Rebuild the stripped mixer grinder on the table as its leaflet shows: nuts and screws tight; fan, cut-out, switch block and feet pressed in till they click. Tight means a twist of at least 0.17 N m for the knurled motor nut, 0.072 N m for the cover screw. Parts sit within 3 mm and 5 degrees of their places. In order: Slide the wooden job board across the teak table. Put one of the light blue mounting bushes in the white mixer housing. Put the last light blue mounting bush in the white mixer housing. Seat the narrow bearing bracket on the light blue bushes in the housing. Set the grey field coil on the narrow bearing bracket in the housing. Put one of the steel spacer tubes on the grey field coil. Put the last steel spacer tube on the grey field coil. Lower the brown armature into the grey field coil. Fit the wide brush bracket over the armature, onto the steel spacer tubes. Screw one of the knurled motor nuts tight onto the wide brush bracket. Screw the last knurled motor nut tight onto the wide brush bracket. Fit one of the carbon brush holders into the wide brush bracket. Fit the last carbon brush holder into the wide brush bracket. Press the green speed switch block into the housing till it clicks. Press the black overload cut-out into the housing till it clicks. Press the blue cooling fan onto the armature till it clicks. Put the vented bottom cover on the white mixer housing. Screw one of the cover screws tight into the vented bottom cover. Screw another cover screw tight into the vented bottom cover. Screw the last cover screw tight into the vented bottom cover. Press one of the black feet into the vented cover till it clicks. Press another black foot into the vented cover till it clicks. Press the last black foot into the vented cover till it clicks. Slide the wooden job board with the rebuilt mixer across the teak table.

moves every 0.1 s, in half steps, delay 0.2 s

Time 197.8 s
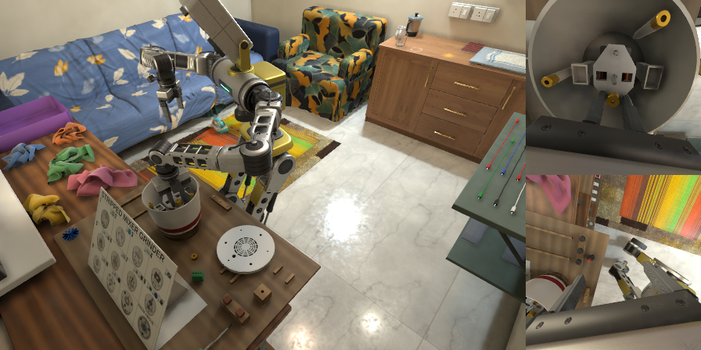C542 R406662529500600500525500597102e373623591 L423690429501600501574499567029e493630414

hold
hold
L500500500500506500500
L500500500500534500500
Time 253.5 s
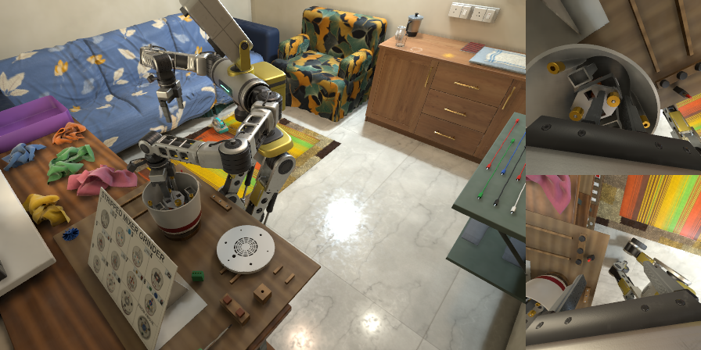C542 R406662529500600500525500597102e373623591 L411691443500600500493500600030e479631417

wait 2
L500474500
L502450499500498500500
L508446490501484497500
L517458479501466497500
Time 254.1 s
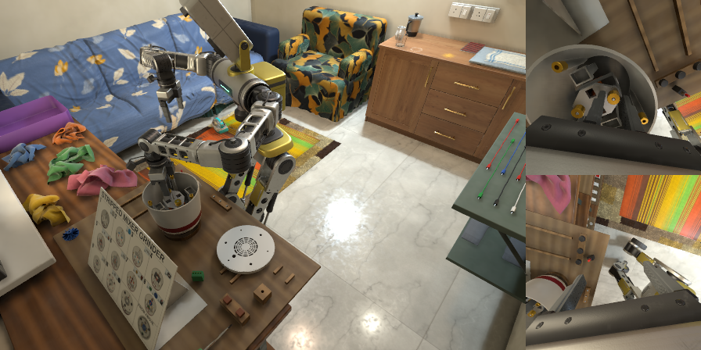C542 R406662529500600500525500597102e373623591 L411685443500600500493500600028e479629417

L527470462502448496500
L536480451503438498503
L542490445505434497500
L541496443504432495500e549496490
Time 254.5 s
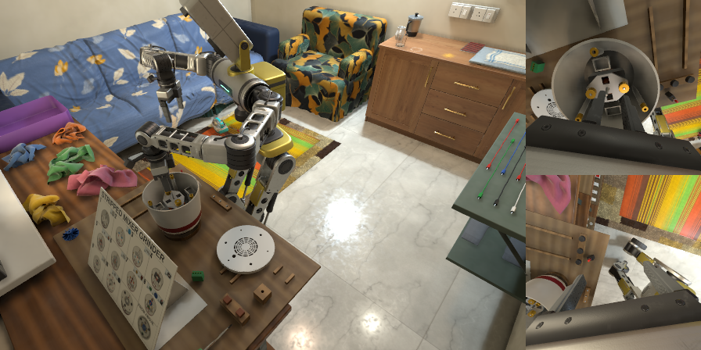C542 R406662529500600500525500597102e373623591 L417678435502600502460499591031e485627416

L542498442502432496500e550498492
L542498442502432496500e552500494
L542500442505432497500
L542500442505434497503
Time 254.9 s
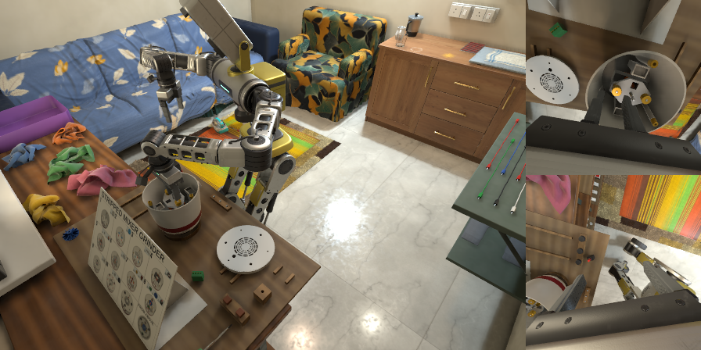C542 R406662529500600500525500597102e373623591 L426678423502600506420499560031e496627414

L542500442503434498500
L542500442503432498500
L540500441504432499500
L540500441503432501500
